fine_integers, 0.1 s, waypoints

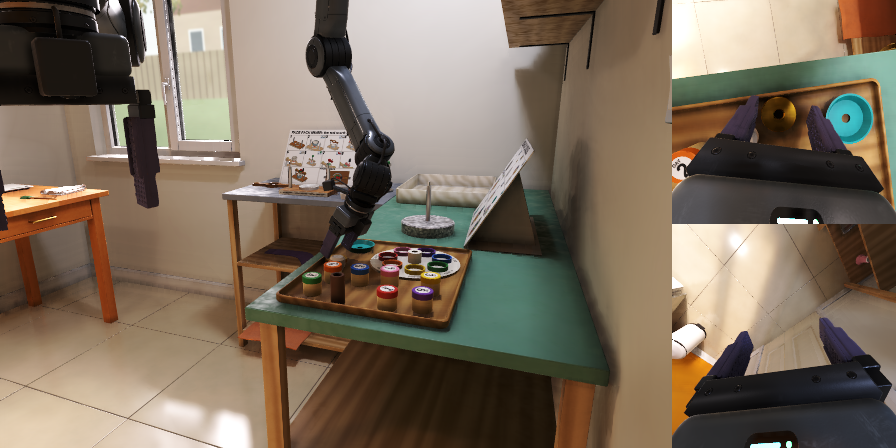R 442 -400 306, 0 0 -100, 0 100 0, 94. L 46 203 41, -50 -8 -86, -15 99 0, 68. Base. Camera 834 -465 374, -74 62 -26, 65 76 -2
44239,-39971,30646,-1,-31415,1,9400,4588,20335,4137,2034,-26072,526,6845,0,0,0

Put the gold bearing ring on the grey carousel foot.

44289,-39983,30704,-1,-31416,0,9400,4583,20320,3294,2033,-26072,525,6845,26,-46,-8
